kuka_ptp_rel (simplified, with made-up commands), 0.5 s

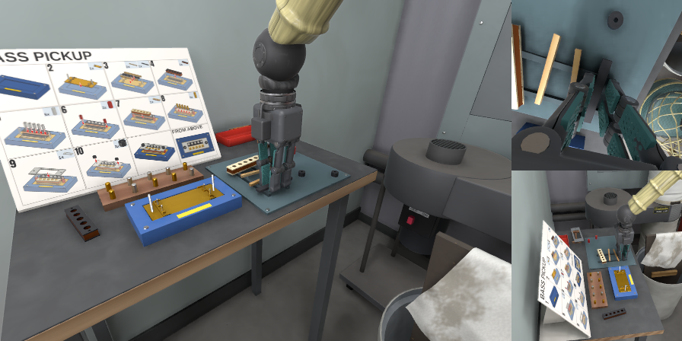R joints 146 13 -16 101 -4 -43 -95, 715 -467 25, -1 -1 -100, -97 23 0, 18. Torso joints 496. Camera 455 -71 274, 55 -71 -44, -79 -62 1

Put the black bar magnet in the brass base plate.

PTP_REL {A1 1.06, A2 -0.65, A3 -0.36, A4 -0.15, A5 0.58, A6 -1.26, A7 -0.37}
GRIP(7.2)
